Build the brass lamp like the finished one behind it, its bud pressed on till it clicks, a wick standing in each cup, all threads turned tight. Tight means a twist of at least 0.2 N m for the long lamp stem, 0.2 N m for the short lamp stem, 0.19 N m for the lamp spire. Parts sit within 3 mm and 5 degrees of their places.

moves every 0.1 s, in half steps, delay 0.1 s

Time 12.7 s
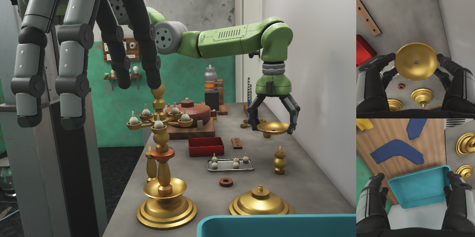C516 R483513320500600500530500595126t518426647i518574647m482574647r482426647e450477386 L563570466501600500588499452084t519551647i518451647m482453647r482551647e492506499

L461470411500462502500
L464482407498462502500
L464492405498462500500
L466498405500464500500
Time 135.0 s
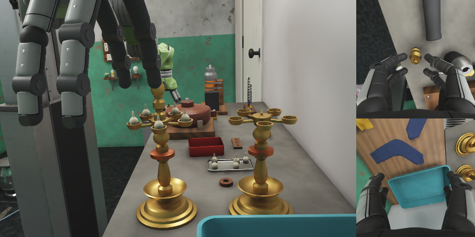C516 R483513321500600500530500595126t518426647i518574647m482574647r482426647e451477385 L483589607500600500596500472035t519526646i518474647m482474647r482526646e468511533

hold
Lt500498501i500504500m500503500r500498501
Lt500492501i500509500m500509500r500492501
Lt500488500i500513500m500512500r500488500
Lt500491500i500508500m500509500r500490500
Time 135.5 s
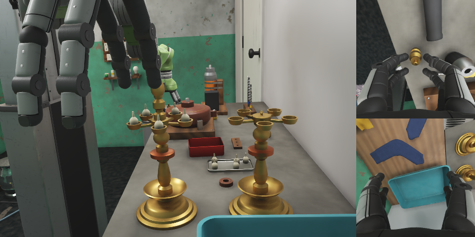C516 R483513321500600500530500595126t518426647i518574647m482574647r482426647e451477385 L483590607500600500596500472026t519521647i518479647m482479647r482523647e468511533

Lt500496498i500507498m500505498r500494498
Lt500492496i500514494m500509495r500491495
Lt500487493i500521490m500515492r500485492
Lt500486494i500519491
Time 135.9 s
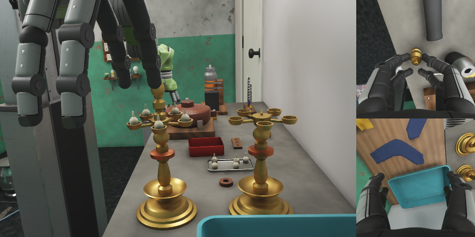C516 R483513321500600500530500595126t518426647i518574647m482574647r482426647e451477385 L483590607500600500596500472020t519519647i518482647m482489644r482511644e468511533

Lt500484494i500521491m500510496r500490496
hold
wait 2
L498484500
L500468500
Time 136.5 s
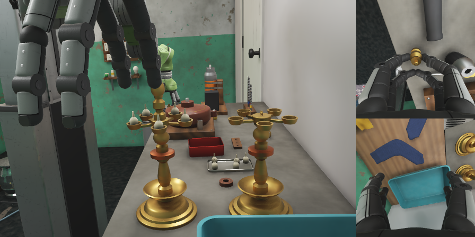C516 R483513321500600500530500595126t518426647i518574647m482574647r482426647e451477385 L483590607500600500596500472019t519518647i518483647m482494642r482506642e468511533

L503446496
L511428488
L525416477500496500500
L542416462498488500500
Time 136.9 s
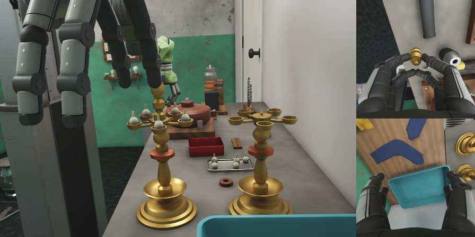C516 R483513321500600500530500595126t518426647i518574647m482574647r482426647e451477385 L484579606500600500596500472019t519518647i518483647m482494642r482506642e468508530

L555426450498480500500
L564436444498472500500
L571448439498468500500
L574456435498464500500
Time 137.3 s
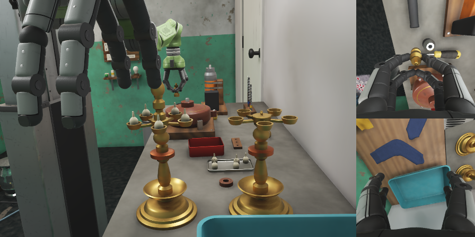C516 R483513321500600500530500595126t518426647i518574647m482574647r482426647e451477386 L495563596500600501599500485019t519518647i518483647m482494642r482506642e468505523

L575464433498462500500
L577468434498462500500
L577472432498460500500
L577474430498456500500
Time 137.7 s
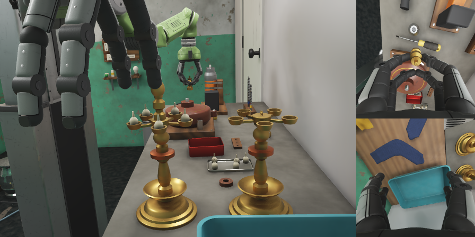C516 R483513321500600500530500595126t518426647i518574647m482574647r482426647e451477386 L511555581500600501599500513019t519518647i518483647m482494642r482506642e468504519

L576474428498454498500
L572474427498454498500
L571474422498454500500
L569474420498452500500
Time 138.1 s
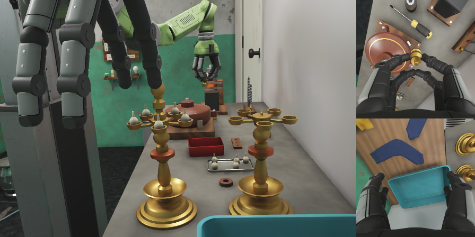C516 R483513321500600500530500595126t518426647i518574647m482574647r482426647e451477385 L528549565500600501590500545019t519518647i518483647m482494642r482506642e470504518

L563474419498450500500
Re500502500 L559474418498450498500e523486498
L556474413498450498500
L551476410498450500500
